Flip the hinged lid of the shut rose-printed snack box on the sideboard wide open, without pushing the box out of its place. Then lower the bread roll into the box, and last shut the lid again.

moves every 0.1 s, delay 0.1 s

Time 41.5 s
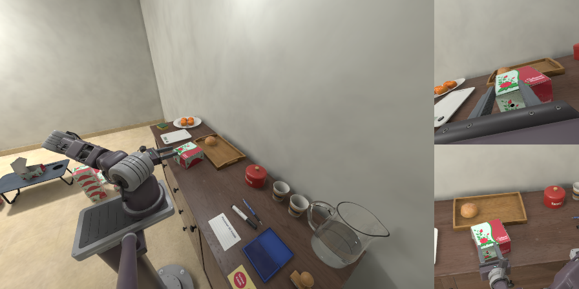C533 R432631429575514564564506423054e358570356

hold
R500502500
R500503500500500500496
hold
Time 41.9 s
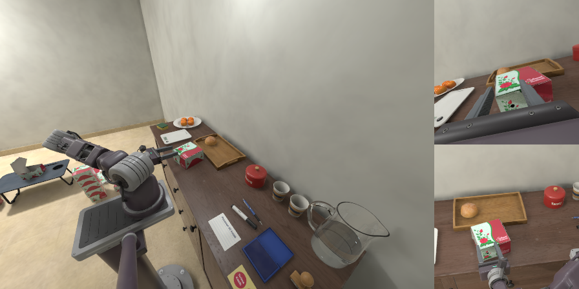C533 R432631429576514563563505423062e358571357

R500502500
hold
R501501500499500500497
hold
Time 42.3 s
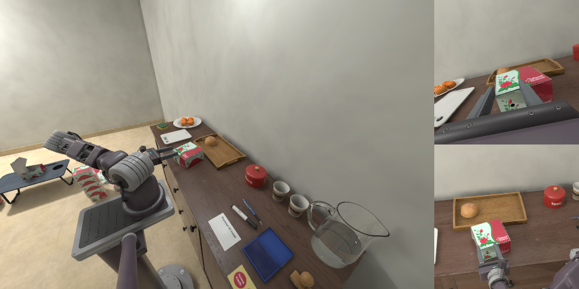C533 R432631429576514563563505423057e358571357

R501501500501500502490
R501499499509501508490e500498499
R501496498516502514503e499498496
R501494498518502515500e498498495
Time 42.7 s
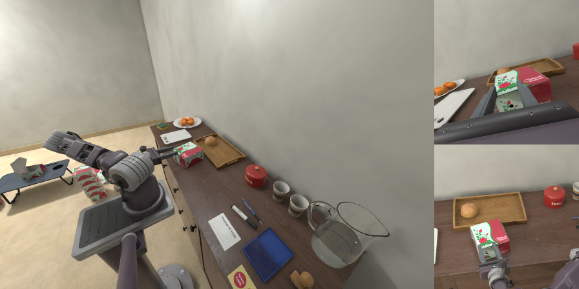C533 R432631429576514564562514423047e358570356

R502495499515502512520e498499496
R501498499508501507500
hold
hold
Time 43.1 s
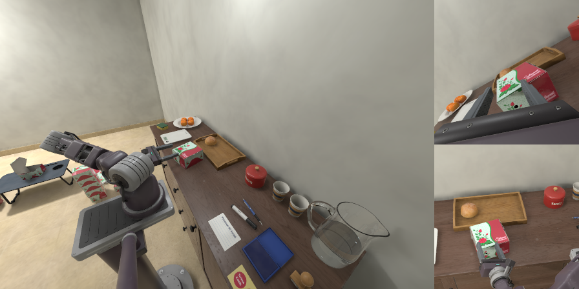C533 R432629429575514565557535426067e357570355

hold
hold
R498501501493500494495
R496502502486500489500
R495503504482500486500
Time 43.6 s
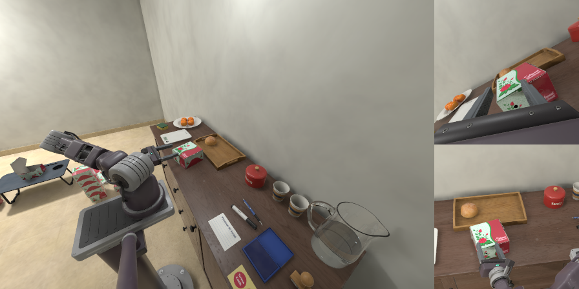C533 R432629429576514564559525424064e358569356

R496503505482500486500
R499502504488500491500e502502505
R501502503e500503501
R502502502e500505500
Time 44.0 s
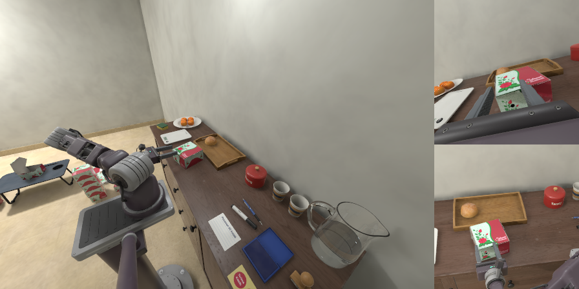C533 R431630431578515561561504421062e359569358

R501504501e500504501
Re500503501
R500502500500500500493
hold
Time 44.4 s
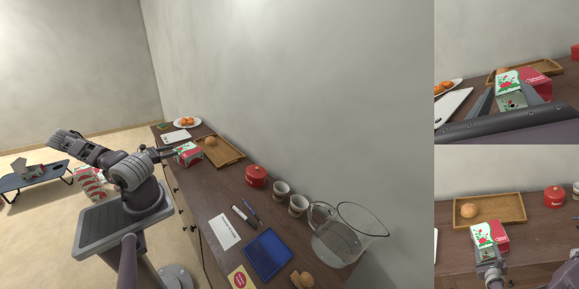C533 R431631431578515561561504421062e359570358

hold
hold
hold
hold
R500501499500500500493
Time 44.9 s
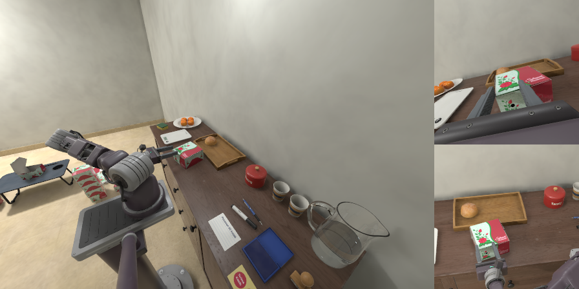C533 R431631431578514561561504421057e359570358

hold
hold
R500502500
hold
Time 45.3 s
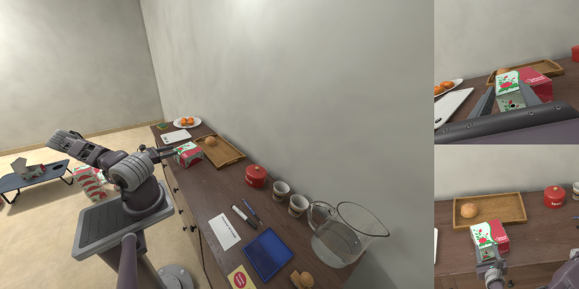C533 R431631431578514561562503421056e359571358

hold
R500502499500500502510
R500501499500500502504
hold
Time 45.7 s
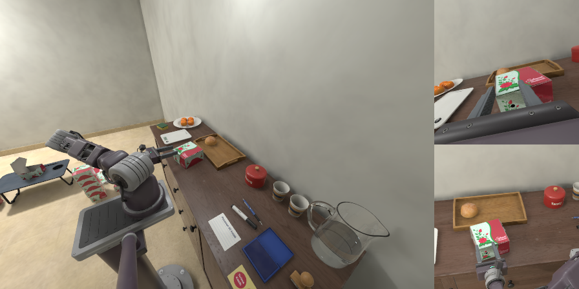C533 R431631431578514561562503421056e359570358

R499499500
R497486498
R494471496500500500540
R495455495500500500540
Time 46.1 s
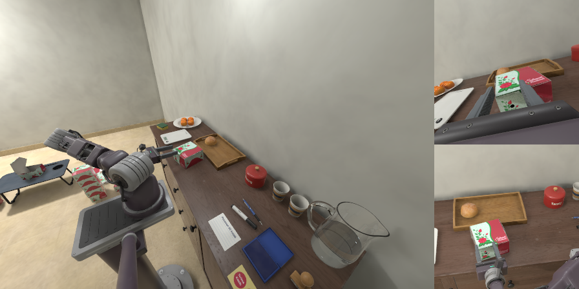C533 R430628430578515561562504421060e358565356

R497449497500501500540e501458482
R499463499500501500540e500473486
R500483500500500499540
R501496500501500499532
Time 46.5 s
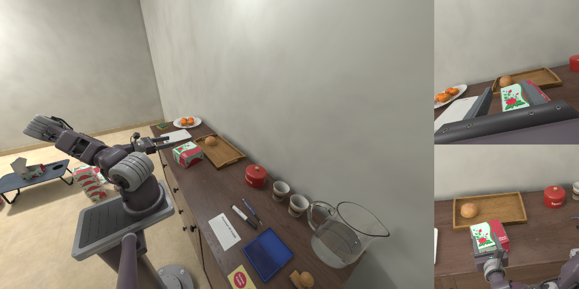C533 R429612429578516561561504421089e359554351

hold
hold
hold
hold
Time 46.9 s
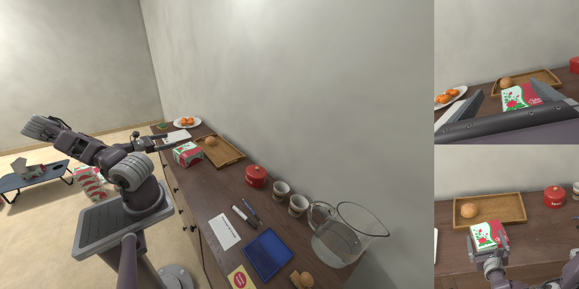C533 R429611429578515561561504421110e358554351

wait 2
R498496500501500501500
R496489501503501504500
R494481501506503507500e503482492
R493473501509504510500e504477488
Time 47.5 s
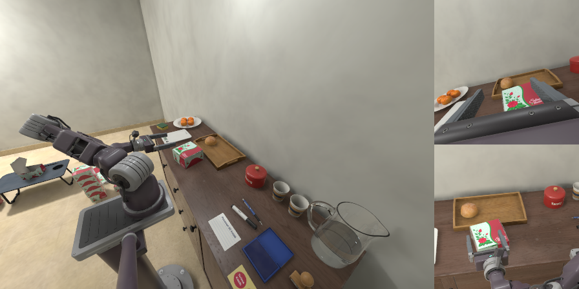C533 R428609429578516561560508421110e359550349

R492466499511505513500e505471484
R491461498513505517500e509463480
R491458495514506521500e514458477
R493456493514508525500e519454475
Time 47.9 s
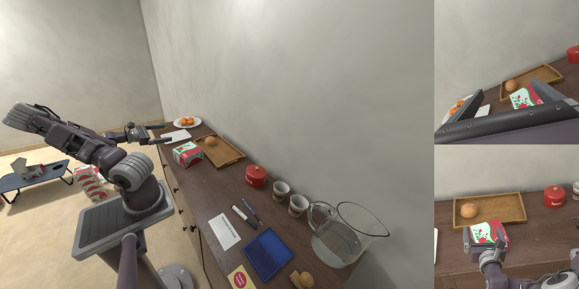C533 R425595429578522558551531420110e362536342

R494457490514509530500e525450473
R496460488514509534500e533448473
R498465487514510538500e540448473
R500470487513511542500e548449476
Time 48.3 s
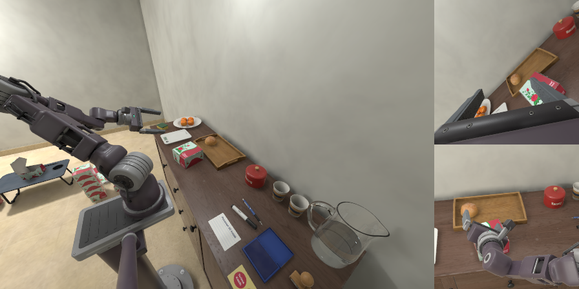C533 R423579425571544556522561424110e375516332

R502475487512514547500e557451478
R506480487512519554500e566454482
R509486488513528561500e573460488
R513493489511538567500e578466496
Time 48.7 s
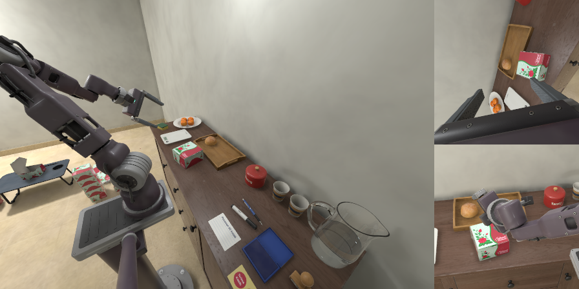C533 R424570420542573554461568438110e401497324

R513502492507546569500e577475504
R512509496501551569500e575484513
R509514501494552567500e571491521
R506518506488551563500e566499528
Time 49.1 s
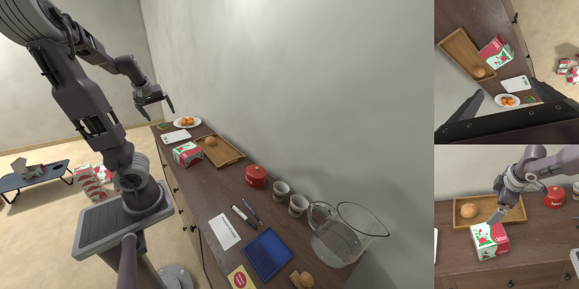C533 R429571417495587549400500491110e430490328

R506521510484551560500e562505533
R504526514480549555500e554511538
R509529517477548550500e548515541
R510533519476546545500e540519543
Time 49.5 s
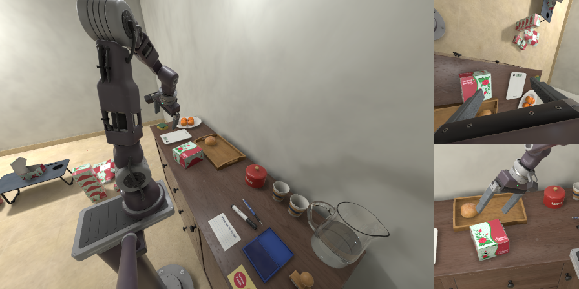C533 R431580421459578546447438557110e452493342

R513536520476543539500e532522542
R515539519476541533500e525523541
R516541517478537527500e518523539
R517541514480534522500e513523535
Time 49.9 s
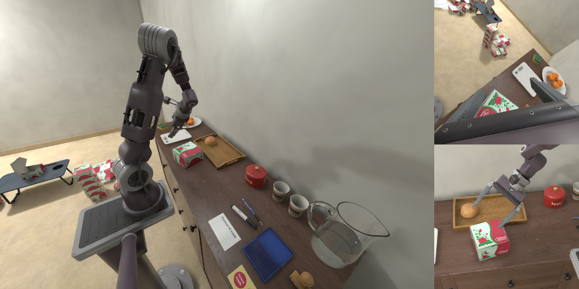C533 R436594429448569550521454586110e464503359

R517539511482530518500e509521531
R517535509484525514500e506519526
R514530506488520510500e503516521
R512524504491516507500e501512516
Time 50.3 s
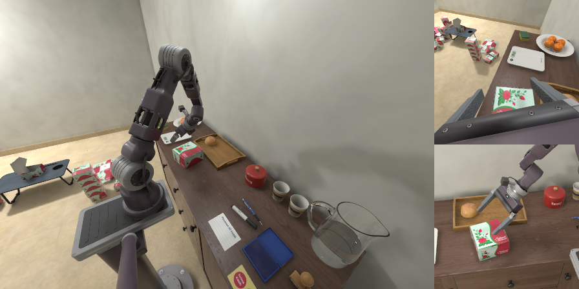C533 R442609433451569553561484577110e467511370

R508517502494511504500e500508511
R505509501496506502500
hold
hold
